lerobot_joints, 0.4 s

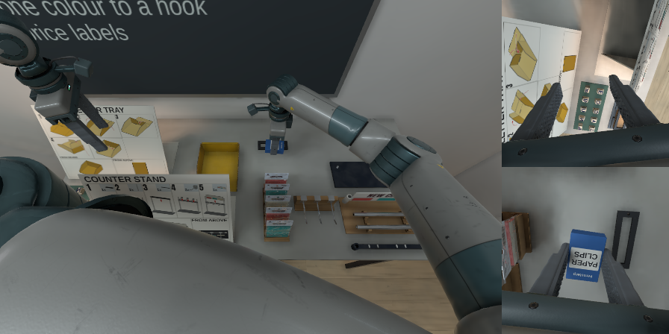R joints 62 -3 -81 72 -120 91 -35, 585 124 123, 0 0 -100, 95 30 0, 47. L joints 82 108 -85 134 -90 87 -24, 293 539 328, 0 0 -100, -76 -65 0, 72. Torso joints 892. Base. Head 23 60. Camera 117 23 780, 46 19 -87, 38 -92 0
{"right_j1.pos": 62.4, "right_j2.pos": -2.9, "right_j3.pos": -80.7, "right_j4.pos": 71.8, "right_j5.pos": -119.7, "right_j6.pos": 90.9, "right_j7.pos": -35.2, "right_grip.pos": 37, "left_j1.pos": 82.4, "left_j2.pos": 107.8, "left_j3.pos": -84.7, "left_j4.pos": 133.5, "left_j5.pos": -89.8, "left_j6.pos": 86.8, "left_j7.pos": -23.8, "left_grip.pos": 56, "t1.pos": 892.4, "forward.pos": 0.0, "left.pos": 0.0, "turn_left.pos": 0.0, "pan.pos": 22.6, "tilt.pos": 60.0}

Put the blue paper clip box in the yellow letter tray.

{"right_j1.pos": 62.5, "right_j2.pos": -3.1, "right_j3.pos": -80.8, "right_j4.pos": 71.5, "right_j5.pos": -119.7, "right_j6.pos": 90.9, "right_j7.pos": -35.2, "right_grip.pos": 32, "left_j1.pos": 82.4, "left_j2.pos": 107.8, "left_j3.pos": -84.8, "left_j4.pos": 133.2, "left_j5.pos": -89.8, "left_j6.pos": 86.7, "left_j7.pos": -24.1, "left_grip.pos": 56, "t1.pos": 892.4, "forward.pos": -16.0, "left.pos": 70.9, "turn_left.pos": -5.0, "pan.pos": 22.4, "tilt.pos": 60.0}
